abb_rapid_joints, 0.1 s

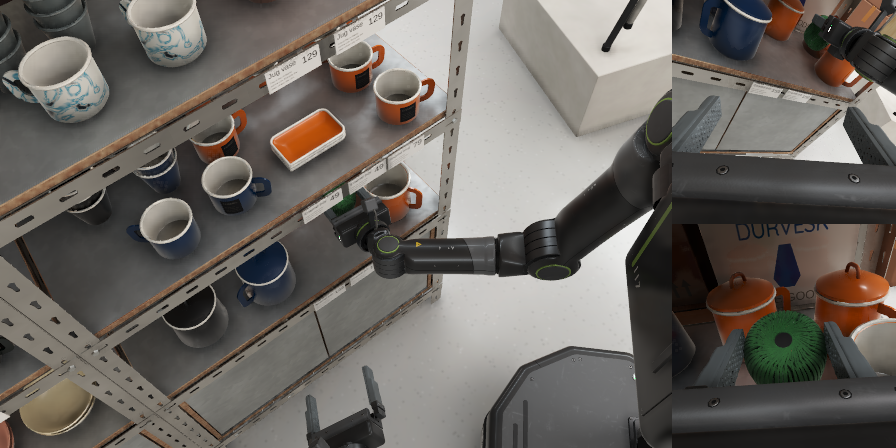R joints 18 -1 69 -78 -55 -93, 626 -362 143, 62 -76 -21, -78 -63 0, 69. L joints 16 4 76 77 -68 123, 558 52 154, 33 -91 -27, -81 -42 42, 110. Torso joints 574. Camera 407 348 1204, 17 -51 -84, -98 -17 -10
T_ROB_R: MoveAbsJ [17.9,-0.5,68.6,-78.4,-55.4,-92.9], vmax, fine, tool0;
T_ROB_R: g_MoveTo 69.0;
T_ROB_L: MoveAbsJ [15.5,3.8,76.5,76.7,-68.4,123.4], vmax, fine, tool0;
T_ROB_L: g_MoveTo 110.0;
Set_torso [574.0];

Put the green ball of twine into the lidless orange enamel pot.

T_ROB_R: MoveAbsJ [14.1,-1.4,76.9,-83.9,-57.5,-94.0], vmax, fine, tool0;
T_ROB_R: g_MoveTo 58.0;
